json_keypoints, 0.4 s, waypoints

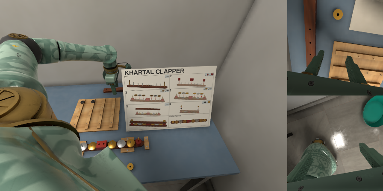R 47 -492 764, -1 0 -100, -72 -69 1, 110. L 398 538 907, 0 0 -100, -74 -68 0, 51. Base. Head 43 46. Camera 116 56 1401, 51 48 -72, 68 -73 0
{"right": {"points": [48.6, -492.7, 884.4, 94.2, -447.5, 764.0, 0.4, -537.4, 764.8]}, "left": {"points": [398.2, 537.3, 1027.4, 372.2, 513.4, 907.4, 424.6, 561.6, 907.5]}, "base": [0.0, 0.0, 0.000], "head": [0.752, 0.798]}

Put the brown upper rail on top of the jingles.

{"left": {"points": [506.1, 539.0, 995.5, 482.5, 513.2, 875.3, 530.3, 566.1, 875.7]}, "head": [0.750, 0.798]}
